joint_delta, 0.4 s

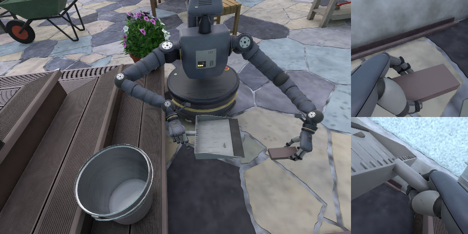R joints 73 60 -96 117 3 -42 93, 585 -180 267, 44 23 -87, 87 12 48, 0, tips 30 78 87, 21 88 125, 6 41 65, -9 36 60, -21 35 54. L joints 34 45 -24 62 90 -55 -14, 625 369 159, -1 -53 -85, -99 10 -6, 54, tips 14 -12 124, 23 -81 125, 6 -80 125, -10 -43 56, -22 -41 51. Torso joints 21. Camera 1134 -191 1044, -69 -3 -72, 5 99 -9

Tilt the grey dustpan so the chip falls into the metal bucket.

R647583501573701471396500t500501500i500500500m500501497r500502495l500500500 L501501500502500499502486t503464491i499519497m500517495r500500500l500500500
